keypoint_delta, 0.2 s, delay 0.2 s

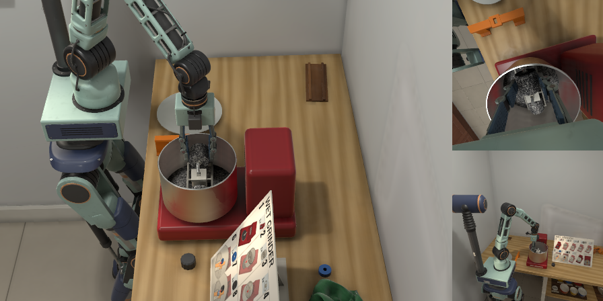R -110 1280 1277, 0 100 0, 100 0 0, 50. Base. Camera 1453, -2 71 71, 100 3 0

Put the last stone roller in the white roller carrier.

R499521500510501500491501500 B500500500
